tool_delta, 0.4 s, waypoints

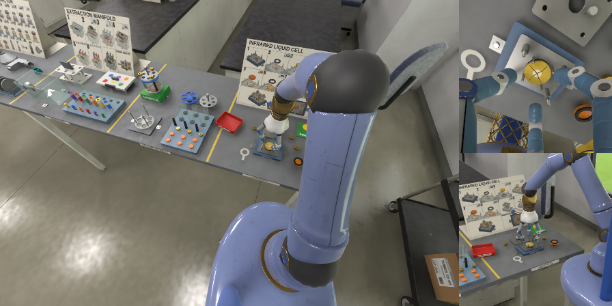R 176 628 456, -1 100 -1, 95 0 -31, 50, tips 0 -33 147, 29 17 147, -29 17 147. Base. Camera 703, 0 85 53, 100 0 0

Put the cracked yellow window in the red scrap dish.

R501500541500501500501t500500500i500500500m500500500 B500500500
